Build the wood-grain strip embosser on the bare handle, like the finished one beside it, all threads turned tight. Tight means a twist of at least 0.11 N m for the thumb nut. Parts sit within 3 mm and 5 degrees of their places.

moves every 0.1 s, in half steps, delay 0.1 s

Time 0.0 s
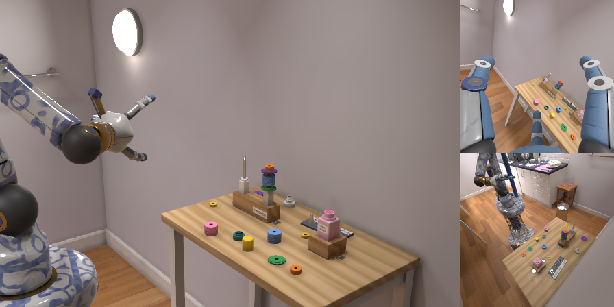C518 R442584557518510598597513481142t500418647i571541647m429541647e363538516

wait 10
B502501500
B507502500
B514504500
B522506500
B528508500
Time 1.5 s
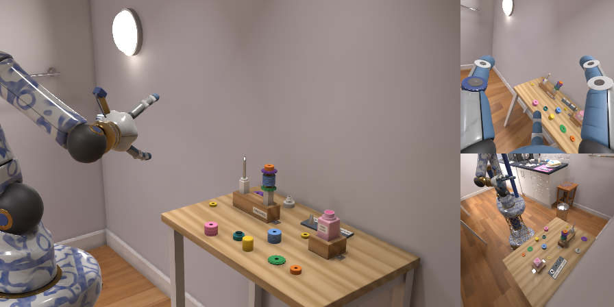C518 R445584559518510598597513481142t500418647i571541647m429541647e365538518

B534509499
B539511499
B543512500
B547513500
B549514499
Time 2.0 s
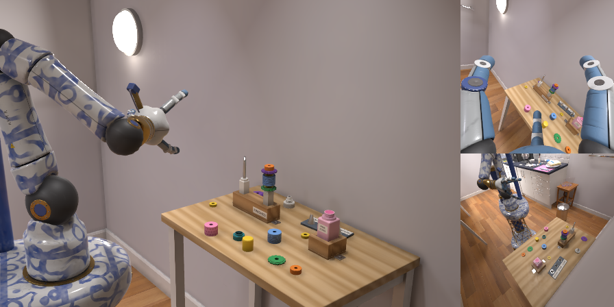C518 R462584572518510598597513481142t500418647i571541647m429541647e380538530

B550514499
B550514500
B549514500
B547514499
B544512499
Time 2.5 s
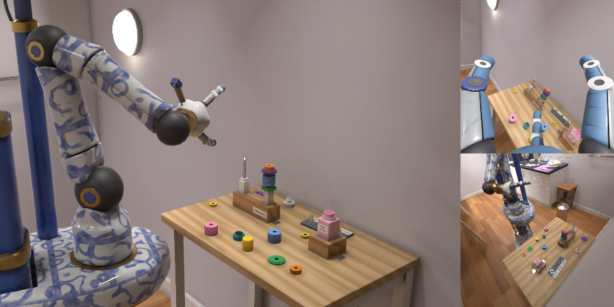C518 R484584589518510598597513480142t500418647i571541647m429541647e402538547

B539511500
B534510500
B529508500
B523506499
B516504500
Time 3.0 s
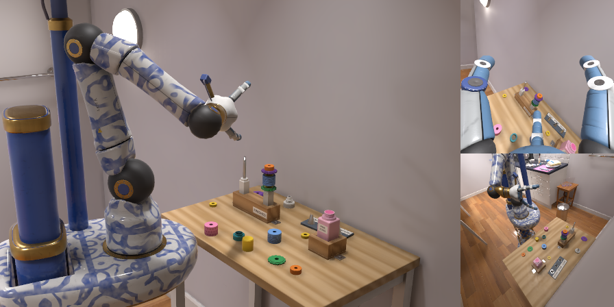C518 R500584602518510598597513480142t500418647i571541647m429541647e419538560

B508503500
hold
hold
hold
hold
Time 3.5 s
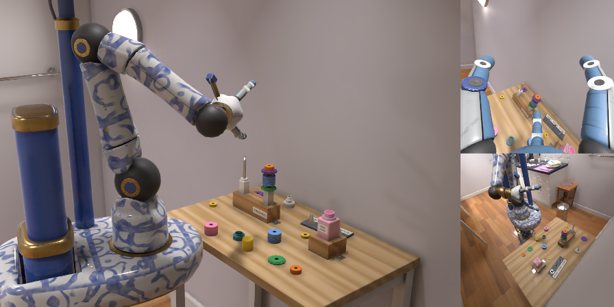C518 R502584603518510598597513480142t500418647i571541647m429541647e423538563

hold
hold
R506512496497502503500t500505500i495497500m505497500
R510528491492504503500t500511500i491495500m509495500
R517546485486506508500t500511500i490494500m510494500
R522560481480508512500t500509499i491495499m509495499
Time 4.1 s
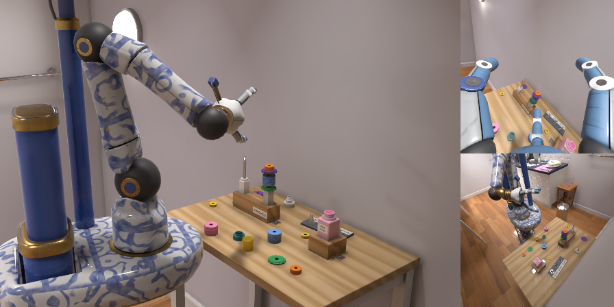C518 R504588602520514597596515478131t500426647i564537647m436537647e424538563

R528570478473512513500t500507500i491495500m509495500
R528572477470516516500t500505500i490495500m510495500
R526570478468518516500t500506500i490494500m510494500
R525566480468518516500t500507500i490494500m510494500
R524562481468516516500t500508500i490494500m510494500
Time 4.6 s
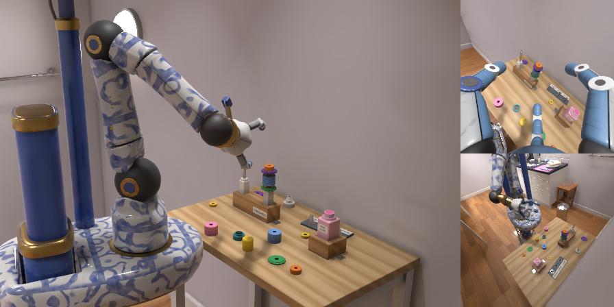C518 R511607596528540587590520462101t500437647i549529647m451529647e430537563

R524558481466516515500t500508500i490494499m510494499
R522556483466518515500t500508500i490494495m510494495
R521556485468518516500t500508500i490494491m510494491
R521554485470518516500t500509500i495497494m505497494
R522554483470518516500t500510497i496498495m504498495
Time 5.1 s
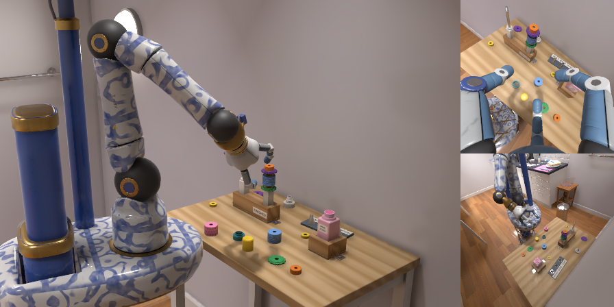C518 R518624591532567567580519443068t500450647i533519640m467519640e431537564

R521552485468518517500t500512491
R520552486468516517500t500509495i496498497m504498497
R522552487469516518500t500509501i488493495m512493495
R523552485471516519500t500501499i501500500m499500500
R521552485472516522500t500503497i499499500m501499500
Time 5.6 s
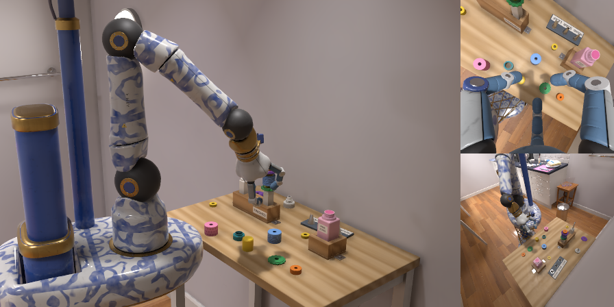C518 R523639586527588540567513427045t500465643i525515635m475515635e440536564

R520552486472514522500t500499495i505503500m495503500
R522554487472514522500t500499497i504502501m496502501
R525556486472514522500
R528560483472514522500t500499499m498501501
R526562482475512520500
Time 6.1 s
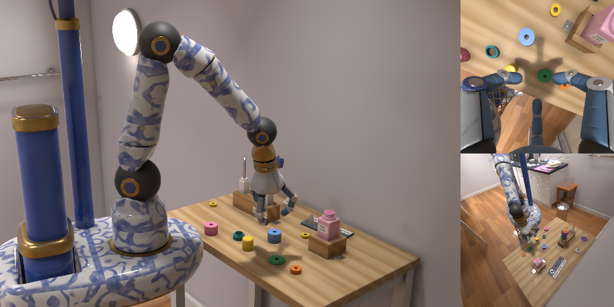C518 R529655581511598514555506417054t500465637i530517637m470517637e461537561

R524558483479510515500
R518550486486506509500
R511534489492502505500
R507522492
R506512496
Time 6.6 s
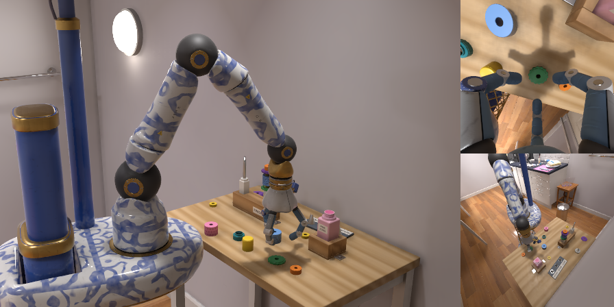C518 R534668577500600500550500413055t500464637i531517637m469517637e482544562

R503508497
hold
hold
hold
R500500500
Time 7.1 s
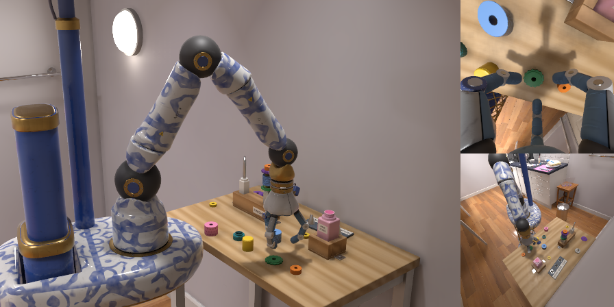C518 R535669577500600500550500413055t500464637i531517637m469517637e484545562

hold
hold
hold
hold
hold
